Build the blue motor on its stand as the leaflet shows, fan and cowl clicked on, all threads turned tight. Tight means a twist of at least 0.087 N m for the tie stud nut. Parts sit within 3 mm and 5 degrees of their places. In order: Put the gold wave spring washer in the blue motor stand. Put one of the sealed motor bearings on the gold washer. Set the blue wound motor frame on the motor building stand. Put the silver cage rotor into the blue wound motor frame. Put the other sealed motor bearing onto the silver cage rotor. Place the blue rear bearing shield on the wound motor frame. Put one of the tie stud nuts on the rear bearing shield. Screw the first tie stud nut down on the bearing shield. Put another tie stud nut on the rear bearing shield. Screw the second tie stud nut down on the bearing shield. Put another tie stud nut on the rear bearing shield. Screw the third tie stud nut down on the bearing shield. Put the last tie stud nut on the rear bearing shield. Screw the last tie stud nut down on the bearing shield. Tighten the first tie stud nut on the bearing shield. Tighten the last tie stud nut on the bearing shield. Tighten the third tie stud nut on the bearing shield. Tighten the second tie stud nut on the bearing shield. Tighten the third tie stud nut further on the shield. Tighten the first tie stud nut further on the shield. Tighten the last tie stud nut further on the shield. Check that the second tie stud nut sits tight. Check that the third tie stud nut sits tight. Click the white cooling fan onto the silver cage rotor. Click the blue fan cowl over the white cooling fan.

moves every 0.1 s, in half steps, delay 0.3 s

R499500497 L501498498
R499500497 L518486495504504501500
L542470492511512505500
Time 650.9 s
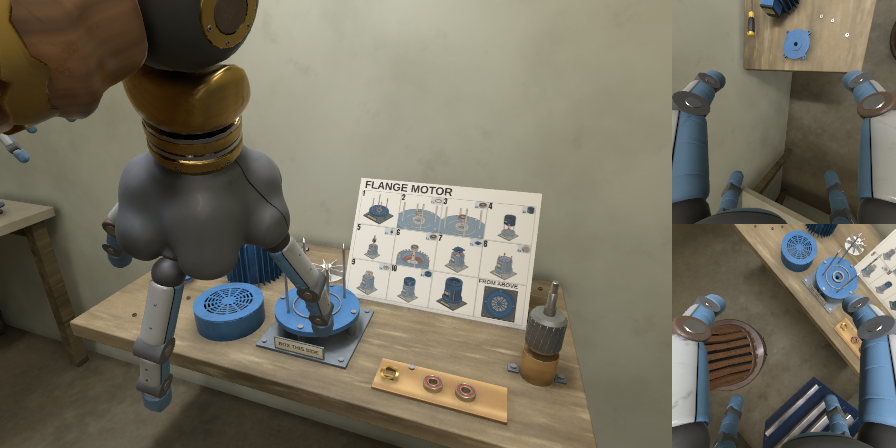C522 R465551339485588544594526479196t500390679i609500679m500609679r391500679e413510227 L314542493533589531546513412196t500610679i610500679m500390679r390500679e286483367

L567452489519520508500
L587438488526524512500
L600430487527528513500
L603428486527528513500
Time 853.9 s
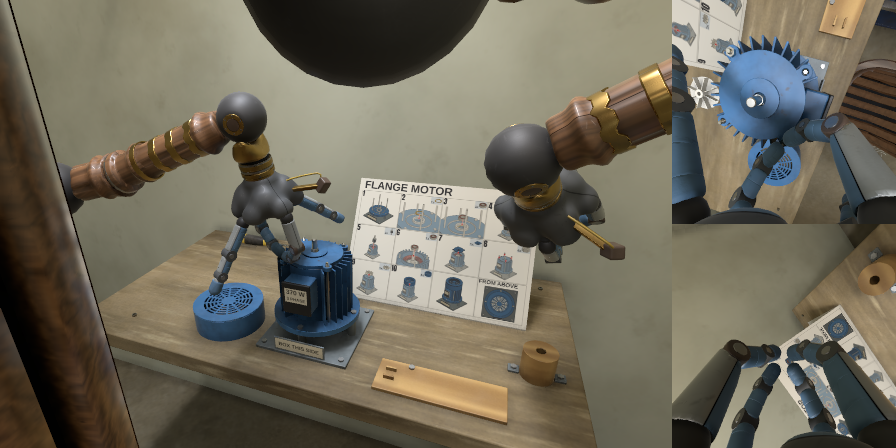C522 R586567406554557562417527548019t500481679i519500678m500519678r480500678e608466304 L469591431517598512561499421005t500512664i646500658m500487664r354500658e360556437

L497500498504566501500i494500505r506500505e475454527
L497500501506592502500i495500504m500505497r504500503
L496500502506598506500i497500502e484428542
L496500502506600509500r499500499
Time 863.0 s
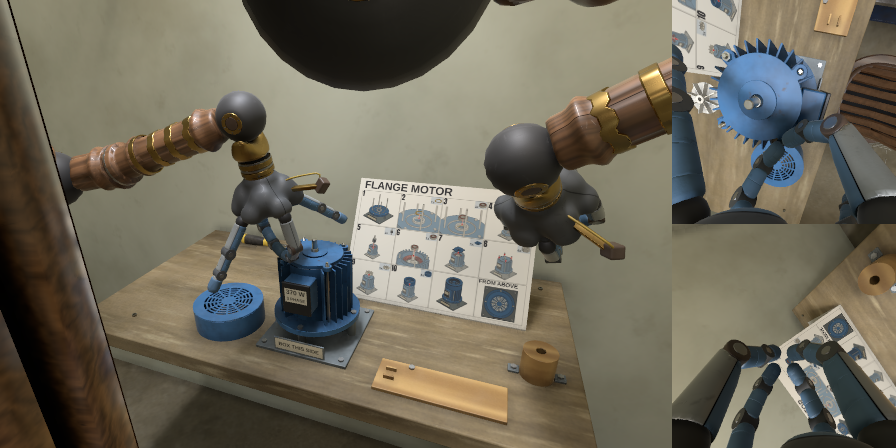C522 R586567406554557562417527548019t500481679i519500678m500519678r480500678e608466304 L469591431518598510550499414004t500511662i645500658m500487664r355500658e357550442

L500500500507602512500i493500505m500506495r502500502
L500500500510602514500t500496497i492500505m500507495r502500501e533424544
L500500500514606512500t500495497i492500505m500508495r502500501
L500500500518608512500i492500505m500508494r504500502e545424537
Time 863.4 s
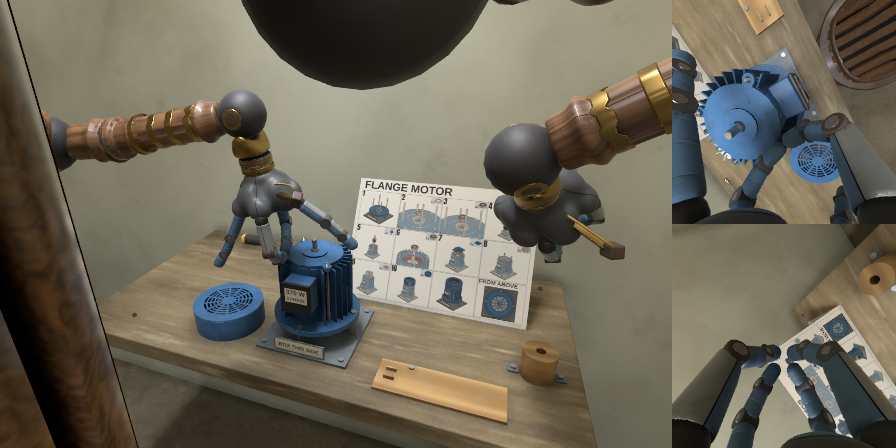C522 R586567406554557562417527548019t500481679i519500678m500519678r480500678e608466304 L469591431517598501478505403004t500511662i636500665m500488663r365500666e356534450

L498500499522610510500i492500505r508500505
L499500497522612507500i491500505r508500505e534428525
L498500499521614504500r508500505
L498500499521612502500e510432514
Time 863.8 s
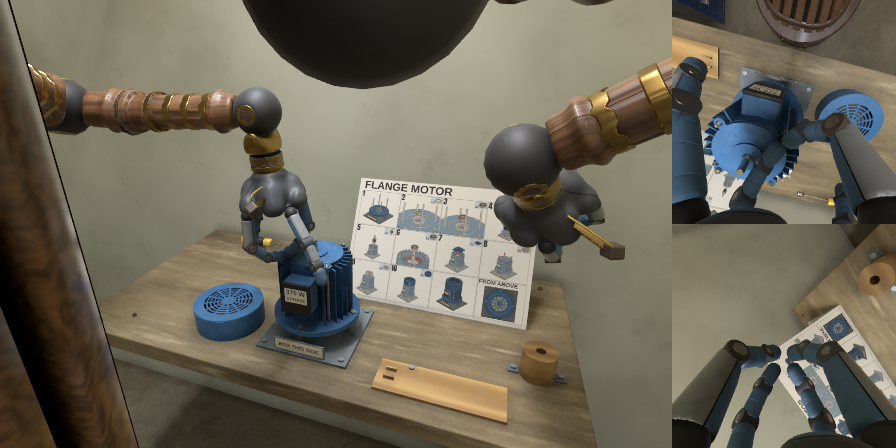C522 R586567406554557562417527548019t500481679i519500678m500519678r480500678e608466304 L469591430508600502414507449004t500512662i627500671m500488662r368500669e364517459

L498500499517606499500i496500502r504500502
L498500499516602498500
L498500499511596498500e484446502
L498500499507592500500t500494496r502500501
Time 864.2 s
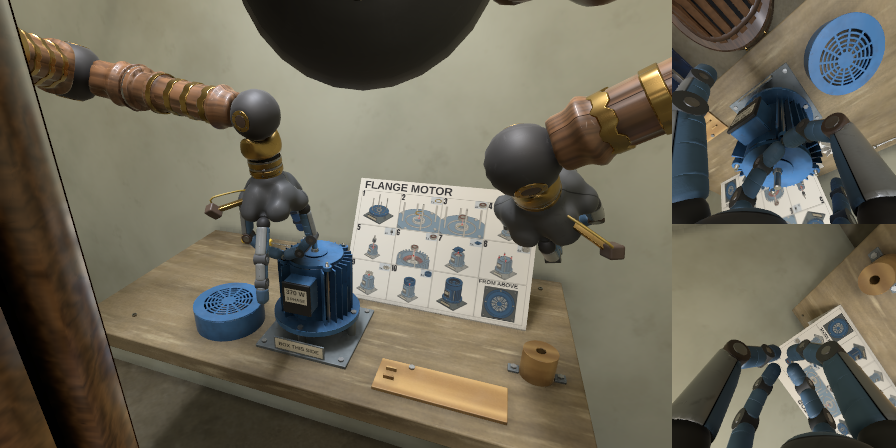C522 R586567406554557562417527548019t500481679i519500678m500519678r480500678e608466304 L469591431509599511405505532004t500512662i619500676m501489662r377500674e368502463

L500500500506590502500
L500500500505588503500e506442502
L500500500505586503500
L500500500506584506500m498507495r502500500
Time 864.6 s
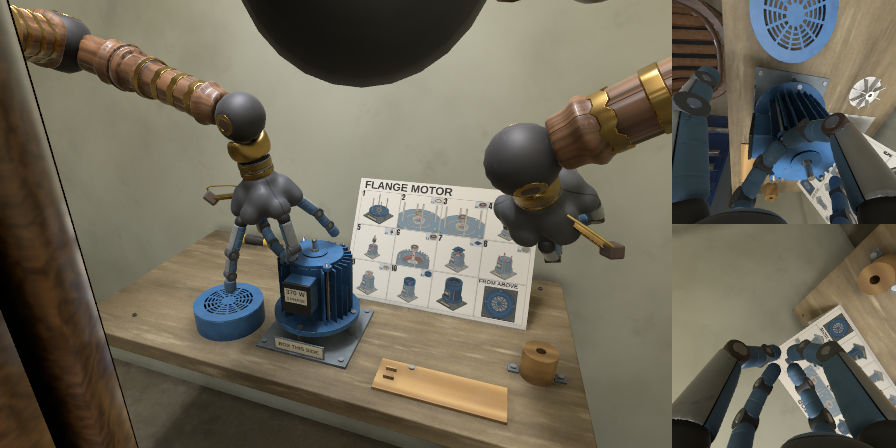C522 R585567406554557562417527548019t500481679i519500678m500519678r480500678e608466304 L469591431518598509452500588004t500512663i616500677m501489662r380500675e366489464

L500500500506586509500e542446502
L501500498509588511500
L501502498512592510500r502500501
L501502498514596512500
